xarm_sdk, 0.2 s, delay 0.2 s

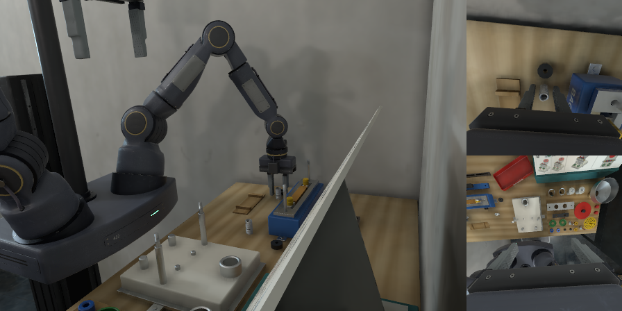R 360 -182 478, 0 0 -100, 0 -100 0, 110. L 403 413 24, 0 0 -100, 100 -1 0, 35. Base. Camera 764 -595 445, -44 86 -26, 90 44 -7
right.set_servo_cartesian([360.1, -181.8, 478.2, 179.9, 0.1, 0.0])
right.set_gripper_position(850)
left.set_servo_cartesian([403.1, 412.6, 24.2, 179.9, 0.0, 89.5])
left.set_gripper_position(273)
base.move(0.0, 0.0, 0.0)

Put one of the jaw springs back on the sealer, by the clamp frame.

right.set_servo_cartesian([360.3, -181.8, 478.2, 180.0, 0.1, 0.0])
left.set_servo_cartesian([402.7, 412.3, 24.4, 179.9, 0.0, 89.5])
left.set_gripper_position(119)
